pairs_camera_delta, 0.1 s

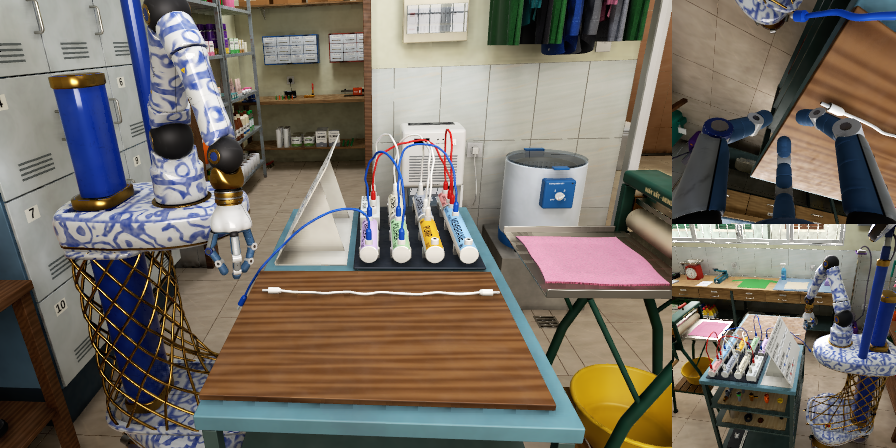R -224 100 1014, 3 97 23, 98 2 -17, 32, tips 0 -24 146, 21 12 146, -20 12 146. Base. Camera 1345, -4 -93 -37

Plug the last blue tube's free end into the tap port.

position x=-29 y=+19 z=+8 rotation rx=+0.0 ry=-10.9 rz=-7.8 index index_x=+0 index_y=+0 index_z=+0 middle middle_x=+0 middle_y=+0 middle_z=+0 | base forward=+0 left=+0 turn_left=+0.0
